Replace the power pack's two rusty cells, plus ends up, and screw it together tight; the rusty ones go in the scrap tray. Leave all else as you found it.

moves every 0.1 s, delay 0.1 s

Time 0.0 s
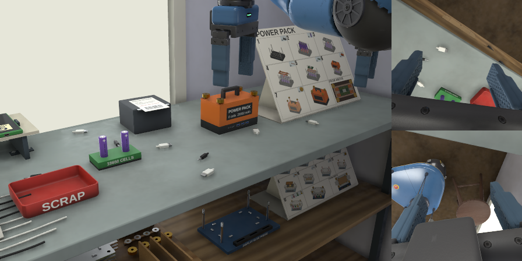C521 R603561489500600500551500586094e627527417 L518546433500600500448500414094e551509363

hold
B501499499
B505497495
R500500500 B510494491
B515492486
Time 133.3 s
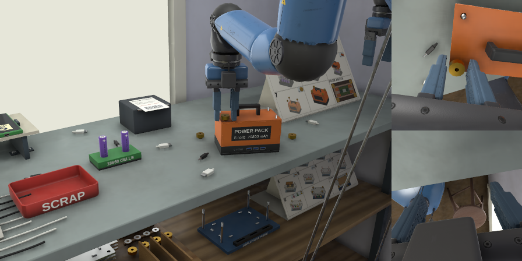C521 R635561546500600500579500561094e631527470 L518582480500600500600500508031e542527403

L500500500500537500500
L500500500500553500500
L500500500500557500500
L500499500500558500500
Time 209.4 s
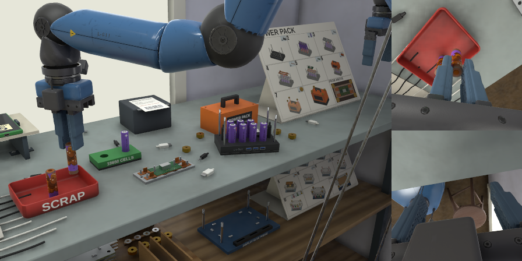C521 R635561546500600500579500561094e631527470 L439581429501600499595499470017e514522403

L500500500
hold
hold
L500507498501499501500
L500515497
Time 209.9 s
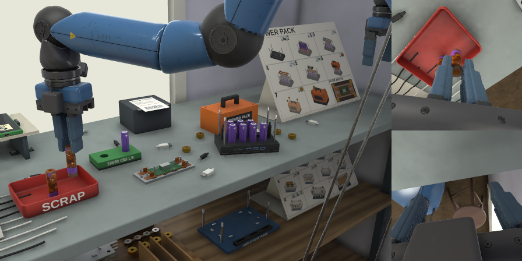C521 R635561546500600500579500561094e631527470 L438581429500600500595500470017e514522403

L501518499
L501516501
L500513501
L500510501
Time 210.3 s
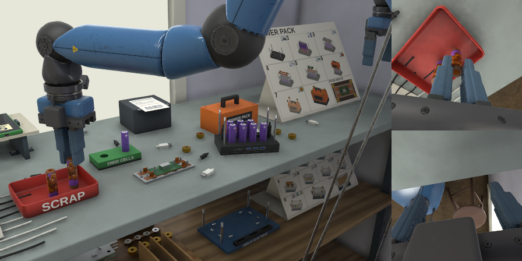C521 R635561546500600500579500561094e631527470 L439589429500600500596500471017e514522403

L500505500
hold
hold
hold
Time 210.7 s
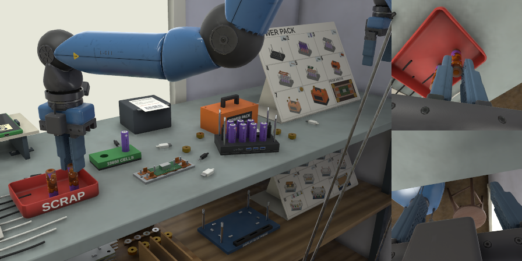C521 R635561546500600500579500561094e631527470 L439591429499600500596501471017e514522403

L500500500500500500515
hold
hold
hold
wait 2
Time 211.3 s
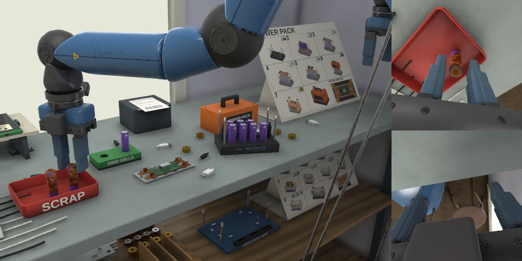C521 R635561546500600500579500561094e631527470 L439591429499600500596501471032e514522403

L501495501
L502485504500501500500
L506480514500503500500
L513482529500507500500
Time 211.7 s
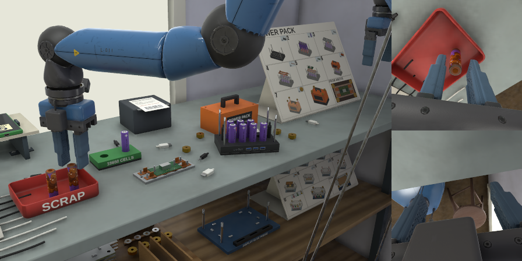C521 R635561546500600500579500561094e631527470 L439587430499600500595501470032e515522404

L518486540500509499500
L520488546500510499500
L520489549500511500500
L520490549500511500500
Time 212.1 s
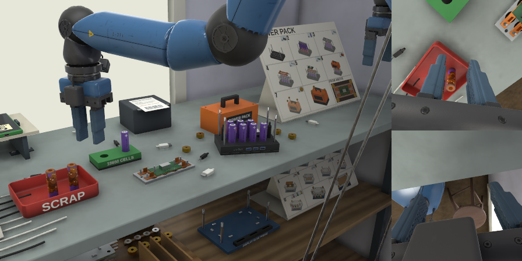C521 R635561546500600500579500561094e631527470 L447581449500600500590500456032e517522410

L520490547500511500500
L519492544500510500500
L515498535501508500500
L509506521501505499500
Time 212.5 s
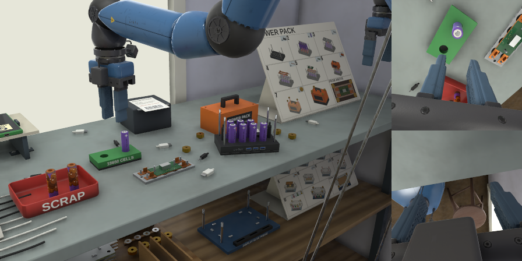C521 R635561546500600500579500561094e631527470 L455577470499600500582500442032e516519418

L505509511
L503507504500501500500
L501504501
hold
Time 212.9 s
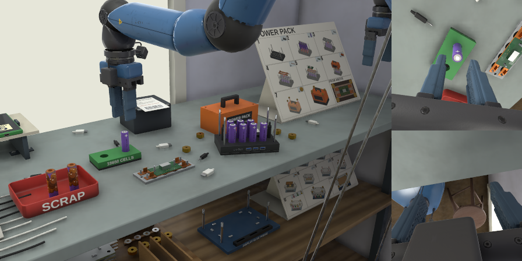C521 R635561546500600500579500561094e631527470 L457580474500600500580500439032e516519420

hold
hold
L502508500
L503516500
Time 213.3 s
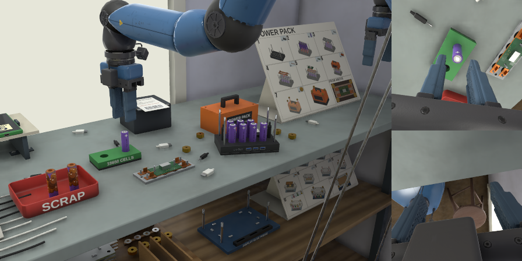C521 R635561546500600500579500561094e631527470 L458582474500600500580500440032e516519420

L502518499
L500516499
L499514499
L499510500
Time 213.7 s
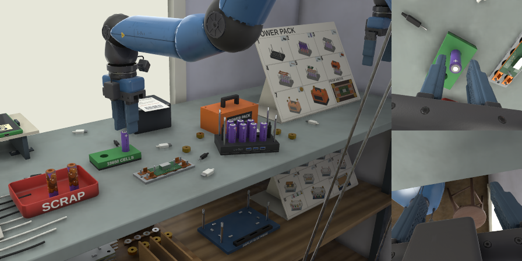C521 R635561546500600500579500561094e631527470 L458589474500600500580500440032e516519420

L500505500
hold
hold
hold
L500499500500500500480
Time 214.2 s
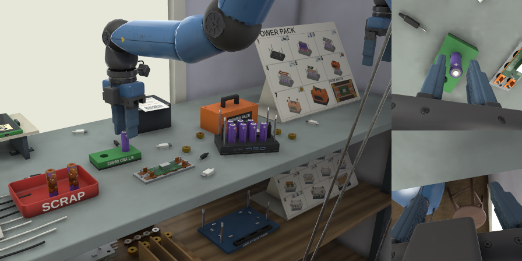C521 R635561546500600500579500561094e631527470 L458591474500600500580500440032e516519420

hold
L500500500
hold
hold
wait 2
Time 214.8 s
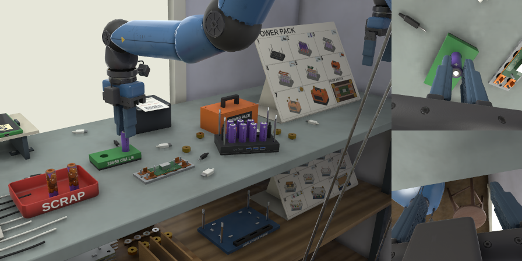C521 R635561546500600500579500561094e631527470 L458591474500600500580500440017e516519420

hold
L500494500
L501485500
L509478502
L522474505
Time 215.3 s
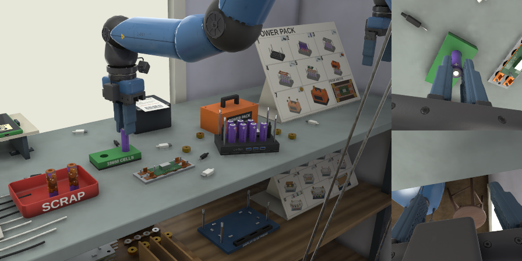C521 R635561546500600500579500561094e631527470 L458586474500600500580500440017e517520419

L535474508
L546478511
L553481512
L554481513
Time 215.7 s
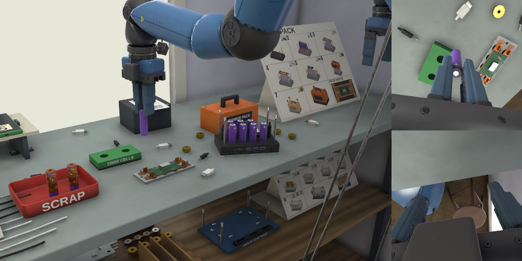C521 R635561546500600500579500561094e631527470 L475576478499600500580501439017e527523416

L554482513
L554482513
L554484513
L555486514
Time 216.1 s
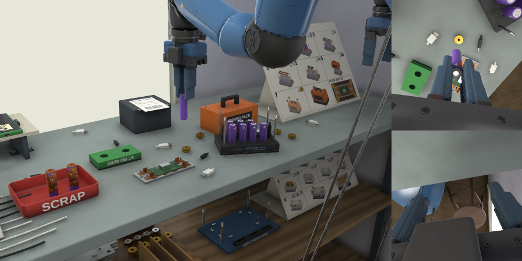C521 R635561546500600500579500561094e631527470 L499567485499600500580501439017e535525414

L556491514
L557497514
L557500513
L555500513
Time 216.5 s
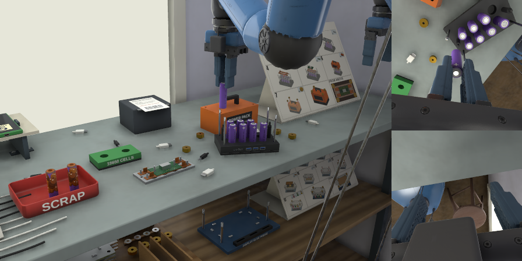C521 R635561546500600500579500561094e631527470 L524564491499600500580501439017e541525415

L546502512
L531507508501499499500
L518508505
L508507502
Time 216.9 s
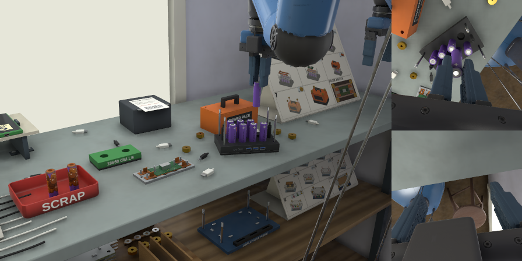C521 R635561547500600500579500561094e631527470 L542566495500600500580500440017e544525417

L503504500
L501502500
hold
hold
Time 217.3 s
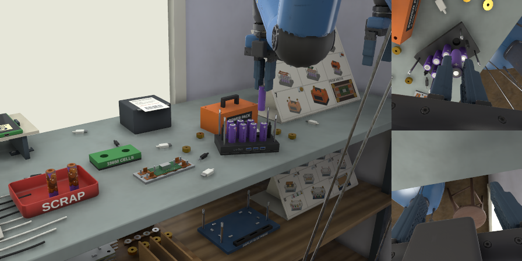C521 R635561546500600500579500561094e631527470 L543568496500600501580500440017e545525417

L501510500497500502500
L501521501494500504500
L502528503493501506500
L502530503493501506500
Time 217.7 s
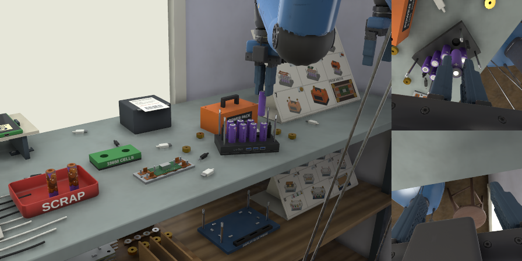C521 R635561546500600500579500561094e631527470 L543574496496600494580500440017e546524421

L501526501495500504500
L501519500
L501511500
L500505499
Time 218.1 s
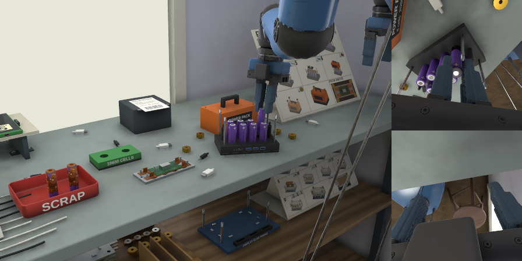C521 R635561547500600500579500561094e631527470 L544585497491599488580500440017e546522424

L500502499
L501502500
L501501501
L500501501
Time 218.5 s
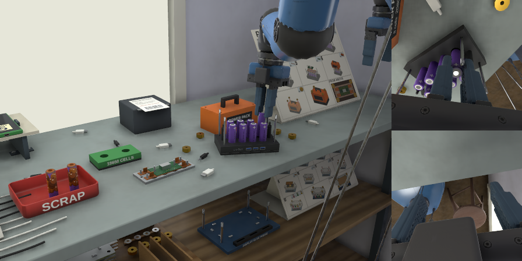C521 R635561546500600500579500561094e631527470 L544586497491599488580500440017e546522424

L499501499503500497500
L498501497506500495500
L497501496507500495500
L497502496507500495500
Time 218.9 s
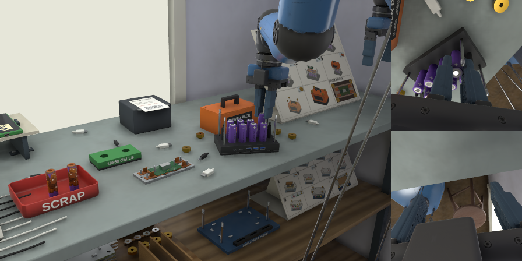C521 R635561547500600500579500561094e631527470 L544587496496600494580500440017e545524419

hold
L500500499501500499500
L500500500
hold
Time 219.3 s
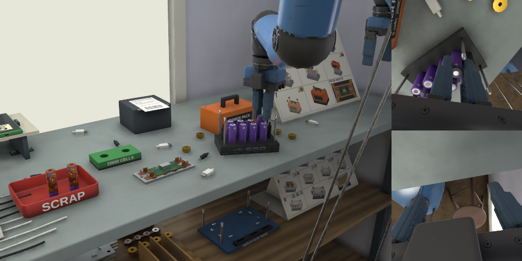C521 R635561546500600500579500561094e631527470 L543587496500600500580500440017e545525416

hold
L500503500
L500506499
L500507499
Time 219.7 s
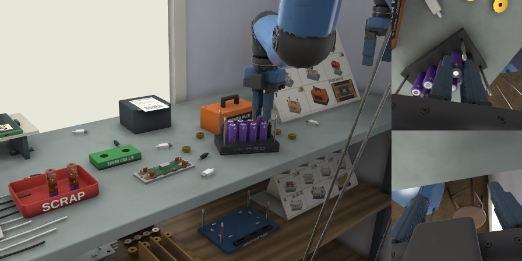C521 R635561546500600500579500561094e631527470 L543589496500600499580500440017e545525416

L500506500
hold
hold
L500500500500500500510
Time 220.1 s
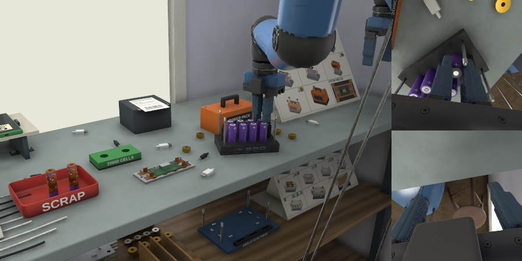C521 R635561546500600500579500561094e631527470 L543590496500600499580500440017e545525416

L500500500500500500504
L500499500
L500490500
L500481500
L500478500
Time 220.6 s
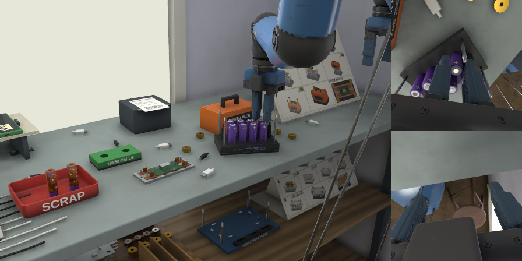C521 R635561546500600500579500561094e631527470 L543586496500600499580500440021e545525416

L500480499
L500487500
L500496500
hold
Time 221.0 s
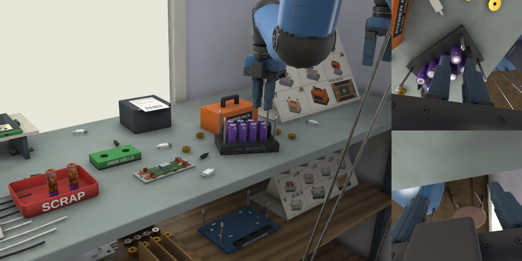C521 R635561546500600500579500561094e631527470 L543581496500600499580500440021e545525416

hold
L499495499500500500540
L496490497500500500540
L486492491500502500540
L474497483500504500540
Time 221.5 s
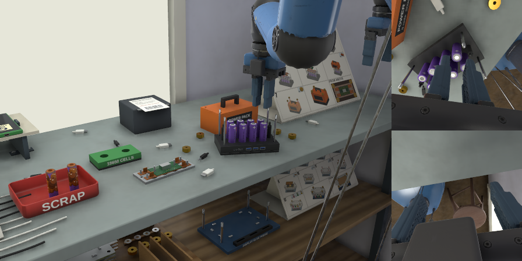C521 R635561546500600500579500561094e631527470 L541578495500600499579500439026e544525414

L463499476500504500538
L456500471500505500500
L453501470500506500500
L453502470500506500500
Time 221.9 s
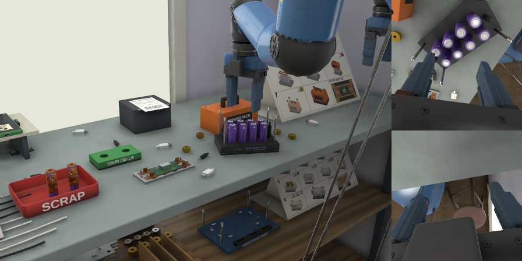C521 R635561546500600500579500561094e631527470 L524578483500600500575499433065e542527405

L454506470500506501500
L454511471500505501500
L454513471500505500500
L454514471500506501500
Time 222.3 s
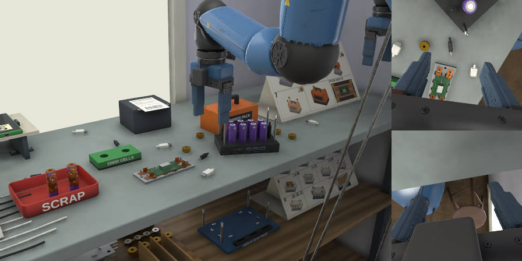C521 R635561546500600500579500561094e631527470 L504581470501600500569500427072e541528399

L455514471499506501500
L459515473499505501500
L470516482500503501500
L483516490500502501500
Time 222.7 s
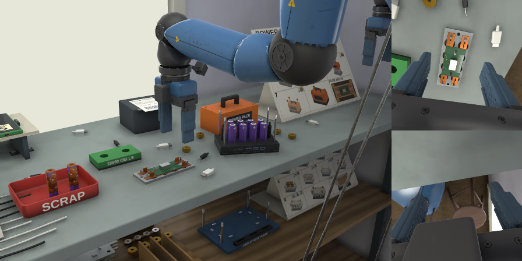C521 R635561546500600500579500561094e631527470 L486588457500600500563500422072e539528399

L492512496
L497507498
L499503499
hold
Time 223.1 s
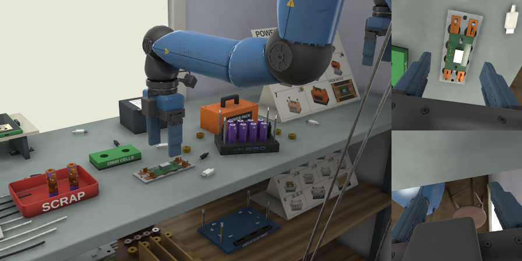C521 R635561546500600500579500561094e631527470 L482592455500600500562500421072e539528399

hold
L499507498
L498514497
L500516498
